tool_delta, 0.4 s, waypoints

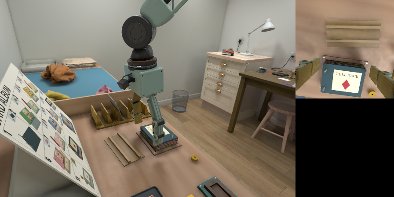R 10 357 533, 9 99 5, -48 0 88, 137. Base. Camera 1218, 1 40 92, 100 -3 0

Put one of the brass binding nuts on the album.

R484512451499503453460 B500500500
